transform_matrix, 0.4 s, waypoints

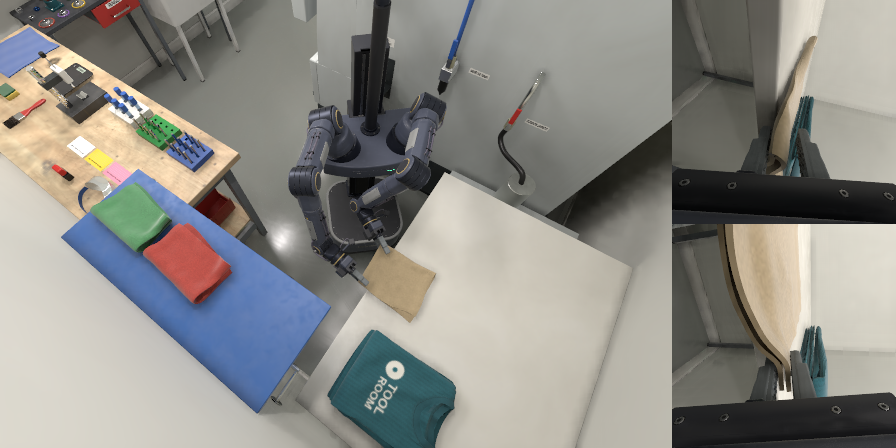R 642 -124 878, 72 66 -23, 15 17 97, 13. L 527 -21 875, 92 33 -20, 15 17 97, 28. Base. Camera 924 -228 2055, -42 2 -91, 11 99 -3
right matrix: -0.678 0.148 0.720 0.642 0.735 0.173 0.656 -0.124 -0.027 0.974 -0.226 0.878; gripper: 0.013
left matrix: -0.358 0.149 0.922 0.527 0.928 0.168 0.333 -0.021 -0.106 0.974 -0.198 0.875; gripper: 0.028
base: 0.000 0.000 0.000

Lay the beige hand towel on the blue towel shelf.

right matrix: -0.678 0.150 0.720 0.642 0.735 0.170 0.656 -0.124 -0.024 0.974 -0.226 0.876; gripper: 0.000
left matrix: -0.358 0.150 0.922 0.527 0.928 0.167 0.333 -0.022 -0.104 0.974 -0.199 0.875; gripper: 0.000
